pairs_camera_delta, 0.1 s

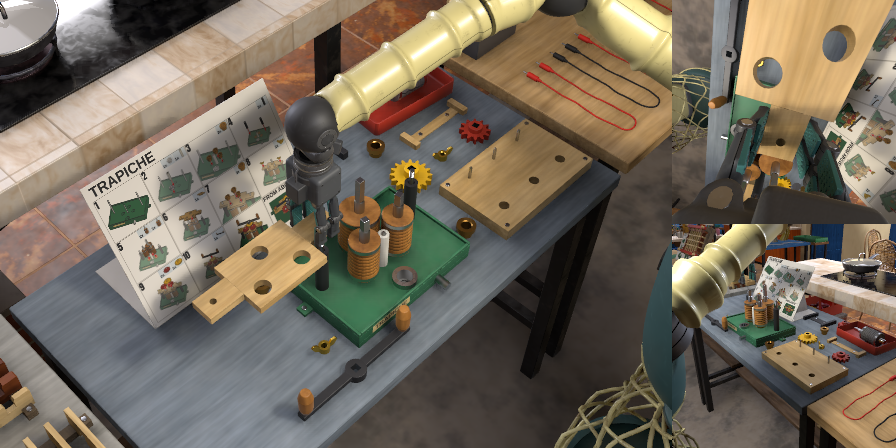R -37 -2 1606, 0 66 76, -70 -54 47, 48. Base. Camera 1407, 0 -66 -75

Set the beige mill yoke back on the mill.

position x=+31 y=-33 z=+9 rotation rx=-0.5 ry=+0.2 rz=+0.0 grip=-10
